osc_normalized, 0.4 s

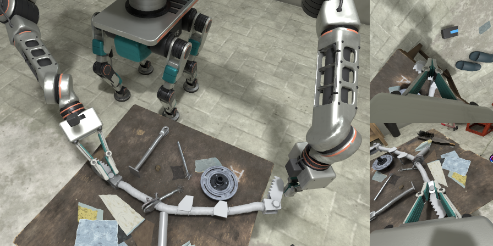R 733 297 57, 32 72 -61, 91 -41 0, 17. L 547 770 47, 0 1 -100, 83 56 0, 0. Camera 967 628 750, -56 -25 -79, -45 89 4

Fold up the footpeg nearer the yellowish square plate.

[-0.001, 0.001, 0.000, 0.000, 0.000, 0.000, 0.87, 0.001, -0.158, 0.000, 0.000, 0.000, 0.000, 1.00]
